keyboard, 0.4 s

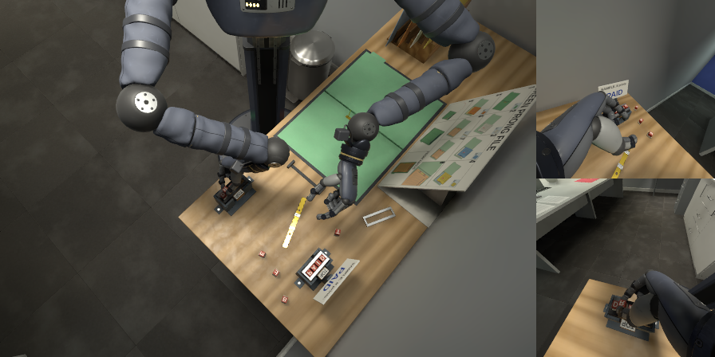R -125 889 309, -28 82 -50, -69 19 70, 2, tips 16 35 124, 16 59 125, 7 45 63, -10 43 56, -22 42 50. L 117 795 227, -72 62 -32, -41 0 91, 22, tips 15 -21 124, 15 -73 126, 6 -43 74, -10 -40 66, -21 -39 60. Base. Camera 981, -1 93 36, 100 1 0

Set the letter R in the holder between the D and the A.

R> a2 f4 j2 x2 thumb -2 0 0
